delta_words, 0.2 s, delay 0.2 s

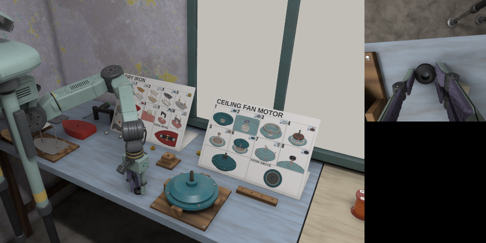R -177 764 912, 0 100 0, -82 0 58, 36. Base. Camera 1569, -1 47 88, 100 2 0

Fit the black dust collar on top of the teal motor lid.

R right 23 up 57 near 5 close 36 B500500500
